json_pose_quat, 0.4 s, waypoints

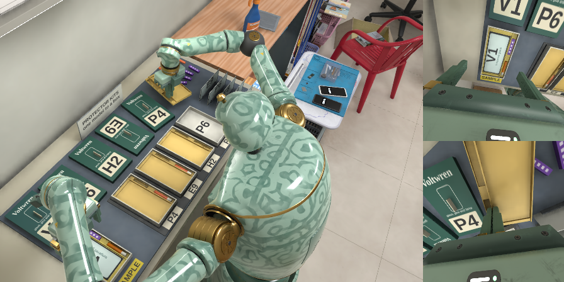R 592 -237 883, 0 0 -100, -28 -96 0, 1. L 432 402 978, -1 1 -100, 0 -100 -1, 110. Base. Camera 31 617 1898, 24 -58 -78, -86 -50 11
{"right": {"position": [0.592, -0.237, 0.883], "rotation": [0.002, -0.990, 0.141, 0.000], "gripper": 0.001}, "left": {"position": [0.432, 0.402, 0.978], "rotation": [0.003, -1.000, 0.000, 0.005], "gripper": 0.110}, "base": [0.000, 0.000, 0.000]}

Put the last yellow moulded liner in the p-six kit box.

{"right": {"position": [0.572, -0.235, 0.923], "rotation": [0.000, -0.935, 0.354, 0.001], "gripper": 0.000}}
